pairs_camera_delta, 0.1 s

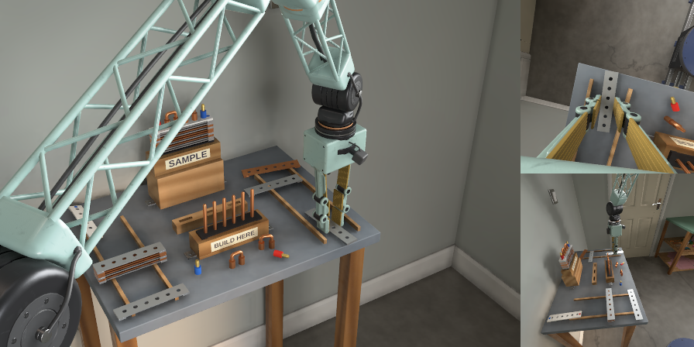R 167 107 1643, 1 84 53, -81 32 -49, 33. Base. Camera 1795, -1 -85 -53

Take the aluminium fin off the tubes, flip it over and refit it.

position x=+0 y=+0 z=+0 rotation rx=+0.0 ry=+0.0 rz=+0.2 grip=-10 | base forward=+0 left=+0 turn_left=+0.0
